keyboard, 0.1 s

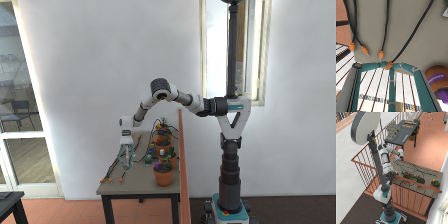R -298 663 1116, 1 92 -39, 96 -11 -25, 6, tips 0 -20 198, 3 2 199, -4 2 199. Base. Camera 746, -2 27 96, 100 6 0

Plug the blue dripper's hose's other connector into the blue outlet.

> r15 w8 i3 e1 l2 z41 thumb 0 2 -1 index -2 -2 -2 middle 2 -1 -3
